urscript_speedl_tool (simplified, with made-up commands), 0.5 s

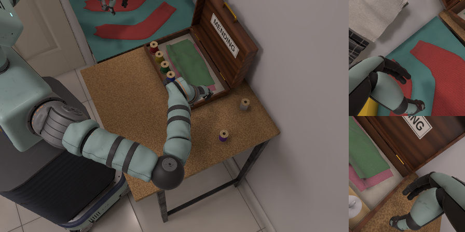R 87 1097 598, -1 100 0, 84 0 54, 44, tips 12 11 105, 18 67 105, 4 68 105. L -232 1067 1017, 1 100 0, -70 1 -71, 44, tips 13 -11 104, 17 -68 105, 3 -68 105. Base. Camera 1189, 0 90 44, 100 0 0

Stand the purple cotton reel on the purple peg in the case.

right: speedl(in_tool([-0.219, 0.025, 0.011, -0.01, 0.00, 0.18]), a=5)
right: rq_move(116)
right: set_thumb([0.000, 0.000, 0.000])
right: set_index([0.000, 0.000, 0.000])
right: set_middle([0.000, 0.000, 0.000])
left: speedl(in_tool([0.000, 0.000, 0.000, 0.00, 0.00, 0.00]), a=5)
left: rq_move(114)
left: set_thumb([0.000, 0.000, 0.000])
left: set_index([0.000, 0.000, 0.000])
left: set_middle([0.000, 0.000, 0.000])
set_base([0.000, 0.000, 0.000])
